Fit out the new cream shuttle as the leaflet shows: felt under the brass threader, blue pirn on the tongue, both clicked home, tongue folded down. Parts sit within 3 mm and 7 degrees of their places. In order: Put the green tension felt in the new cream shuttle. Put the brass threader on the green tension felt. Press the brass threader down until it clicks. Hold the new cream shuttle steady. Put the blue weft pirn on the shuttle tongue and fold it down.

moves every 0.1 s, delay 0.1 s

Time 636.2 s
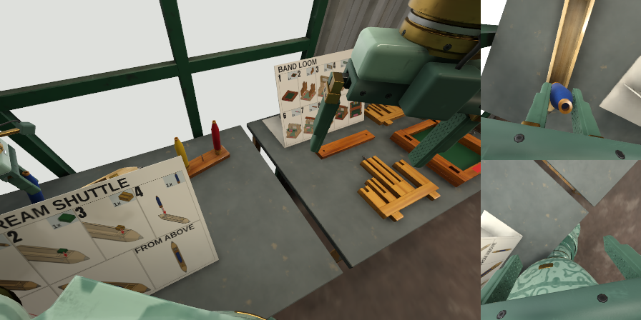C549 R540544293500600500597500478110e607501268 L370608326499600500564500424027e363541254

L525526520
L521529517
L516531513500499499500
L512530510
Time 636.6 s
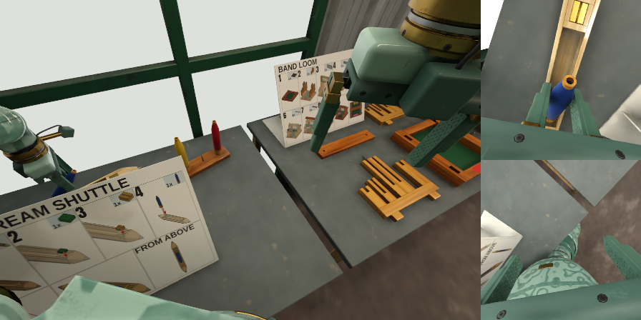C549 R540543293500600500597500478110e607500268 L379621334500600499564500423027e365539267

L507524506
L504517503
L502509501
hold
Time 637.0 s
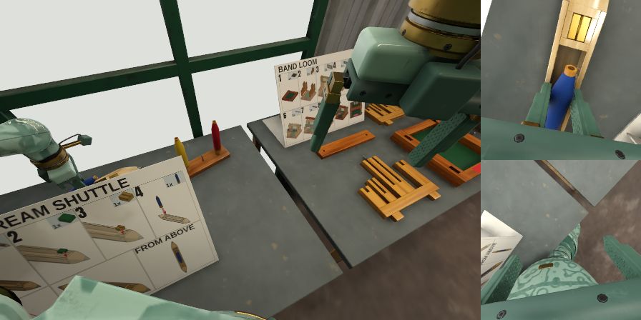C549 R540543293500600500597500478110e607500268 L382629336500600500564500423026e367539272

hold
hold
L499500499500500500518
hold
hold
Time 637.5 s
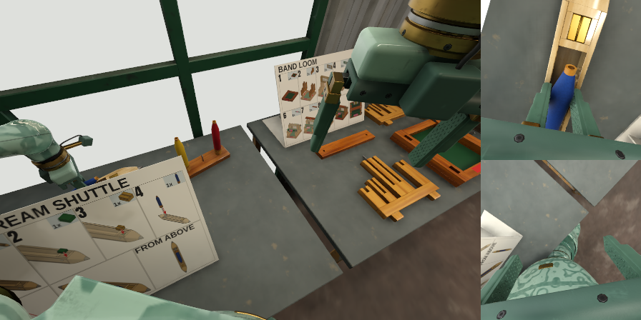C549 R540543293500600500597500478110e607501268 L382629335500600500564500423044e367539273

hold
L501495500500499500504
L501486500
L500475500500500500509
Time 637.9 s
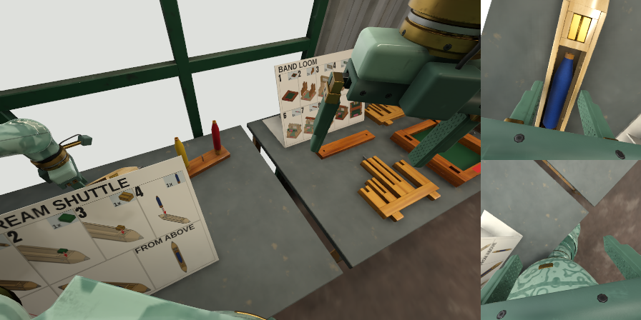C549 R540544293500600500597500478110e607501268 L382628336500600500565500424048e367539272

L500466499
L500459500500501500508
L501457500
L501463500500500500505
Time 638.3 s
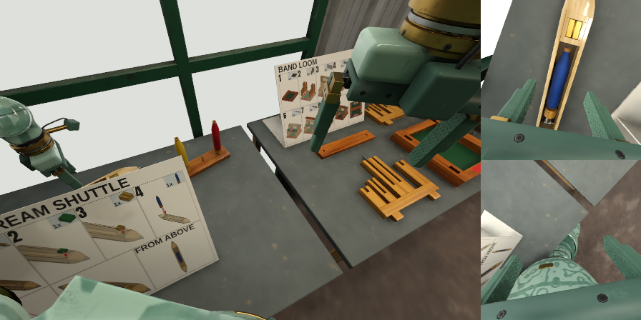C549 R540543293500600500597500478110e607501268 L382612336500600500564500423065e365538267

L500471500
L500482499499500500500
L500492500
L500498500
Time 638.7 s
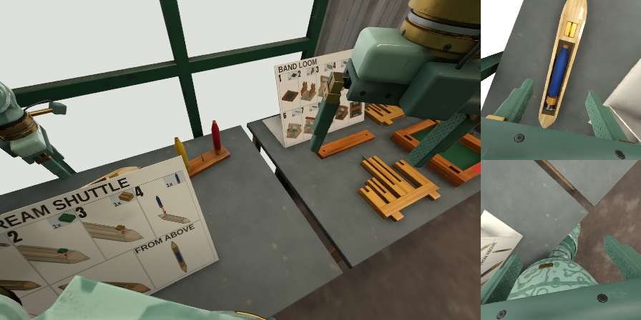C549 R540544293500600500597500478110e607501268 L382602335500600500564500423070e365538264

hold
hold
hold
hold
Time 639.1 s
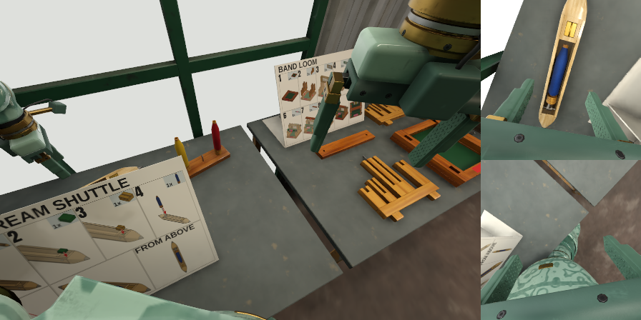C549 R540543293500600500597500478110e607501268 L382601336500600500564500423070e365538265

hold
hold
hold
hold
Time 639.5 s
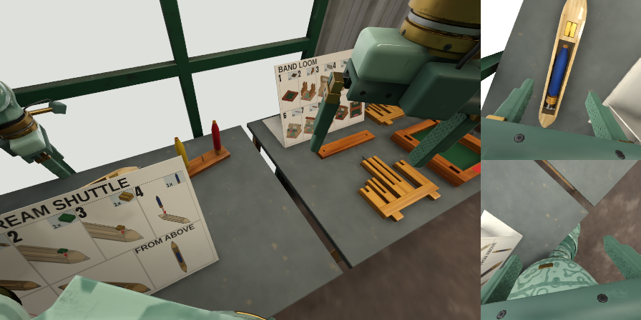C549 R540543293500600500597500478110e607501268 L382602336500600500564500423070e365538265

done
